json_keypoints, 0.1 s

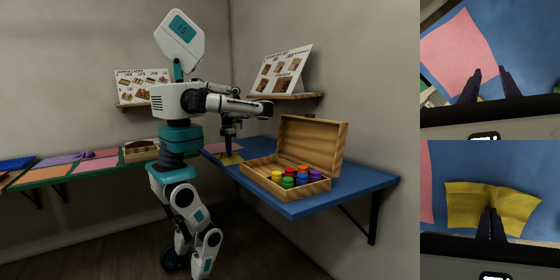R 332 -37 830, 0 -1 -100, -19 -98 1, 3. L 551 149 940, 0 0 -100, 85 -52 0, 43. Base. Camera -401 -1083 1234, 49 84 -23, 85 -51 -8
{"right": {"points": [332.0, -36.7, 949.7, 334.3, -25.9, 829.7, 329.8, -48.9, 829.8]}, "left": {"points": [550.9, 149.1, 1059.5, 577.5, 132.5, 939.5, 523.7, 165.4, 939.6]}, "base": [0.0, 0.0, 0.000]}

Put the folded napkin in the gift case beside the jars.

{"right": {"points": [332.0, -36.6, 965.7, 334.0, -27.6, 845.7, 330.1, -47.2, 845.8]}, "left": {"points": [550.8, 149.1, 1059.4, 577.4, 132.5, 939.3, 523.6, 165.4, 939.4]}, "base": [-0.1, 0.0, 0.000]}
